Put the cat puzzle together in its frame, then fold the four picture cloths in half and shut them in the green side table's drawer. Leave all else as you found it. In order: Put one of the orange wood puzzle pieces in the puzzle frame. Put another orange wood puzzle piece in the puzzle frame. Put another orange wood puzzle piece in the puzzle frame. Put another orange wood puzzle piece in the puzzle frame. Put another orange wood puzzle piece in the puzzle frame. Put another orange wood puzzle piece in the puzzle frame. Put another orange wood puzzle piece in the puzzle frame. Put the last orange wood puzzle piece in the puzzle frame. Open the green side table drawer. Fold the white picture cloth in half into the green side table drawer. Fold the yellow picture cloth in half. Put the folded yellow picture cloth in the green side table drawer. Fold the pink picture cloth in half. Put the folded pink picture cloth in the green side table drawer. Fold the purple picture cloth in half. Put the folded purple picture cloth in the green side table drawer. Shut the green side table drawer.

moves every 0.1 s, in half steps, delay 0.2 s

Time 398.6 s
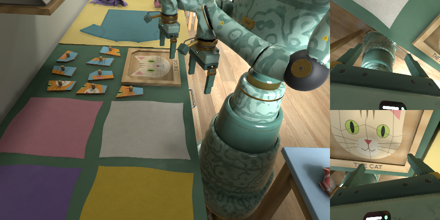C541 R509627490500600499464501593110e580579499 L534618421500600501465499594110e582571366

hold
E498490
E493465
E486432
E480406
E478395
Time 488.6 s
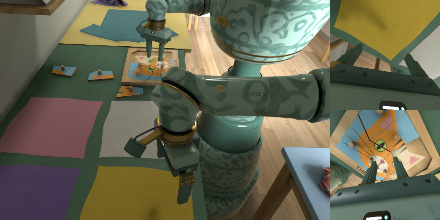C541 R495628474499600499409499540042e556578515 L509615325500600500465500594110e581549325

R486498478502466498500e466502494
R486498478502466498503e476502486
R488498476500466500500e478502486
R490498476498466500496e482502488
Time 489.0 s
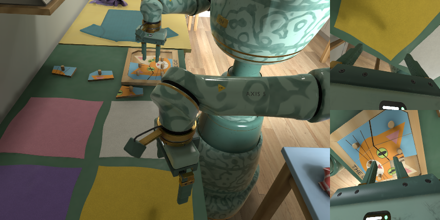C541 R492628469500600500401500515045e548578514 L509615325500600500465500594110e581549325

R488498476500466500500e480502488
R488500476500466500500e480500484
R490500476500466500500e486502482
R490498476500464500500e482500484
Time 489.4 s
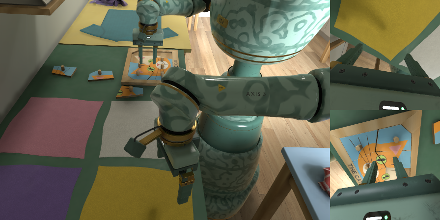C541 R489628463500600500401500485041e543578511 L509615325500600500465500594110e581549325

R490498476500466500500e484500484
R488498476498466500505e486500480
R490500476500466500500e484500482
R488500476500466500497e484500482
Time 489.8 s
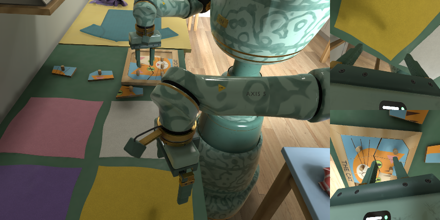C541 R487627458500600500408500462046e540578507 L509615325500600500465500594110e581549325

R488500476500466500500e486500478
R490498476500466500500e484498482
R490498476500466500500e486498482
R488500476500466500500e488498478
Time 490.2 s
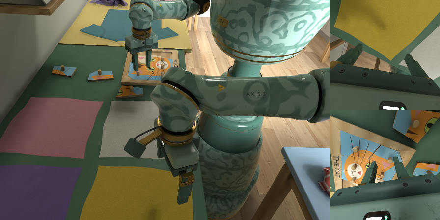C541 R485628453501600500421501439043e536578503 L509615325500600500465500594110e581549325

R488500478500466500500e486498482
R490500478498466500504e490498484
R494500480498466500500e496498480
R496500482500466500497e498498480
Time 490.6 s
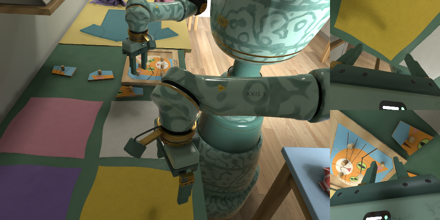C541 R482628447501600500443500418047e533578498 L509615325500600500465500594110e581549325

R496502484500466500500e494498486
R494502484500464500500e494498486
R494502484500466502500e496498484
R494502482500466502500e494498486
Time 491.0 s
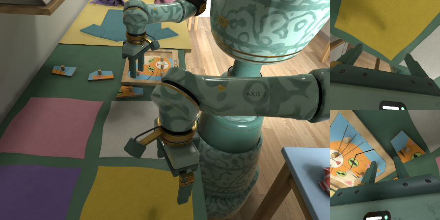C541 R481628443501600500467500406044e532577494 L509615325500600500465500594110e581549325

R496502482500466500500e494498484
R496502484500466500500e496498482
R494502484500466500500e492496486
R494502484500466500500e492496486
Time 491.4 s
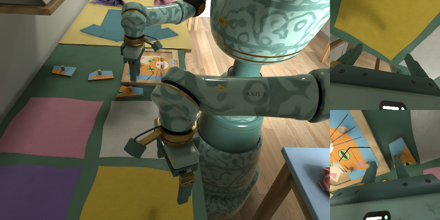C541 R479629439500600501493501400044e531577491 L509615325500600500465500594110e581549325

R496502484500466500500e496498482
R496500484500466500505e494496484
R494502482500466500500e494496484
R494502482498466500500e498496482
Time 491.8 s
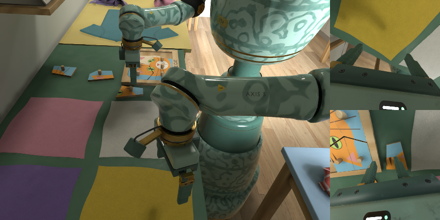C541 R478630436500600501520501402049e529576487 L509615325500600500465500594110e581549325

R496502484498466500497e494496486
R496502484500466500495e494494484
R496514484500472500500
R496524484500480500500
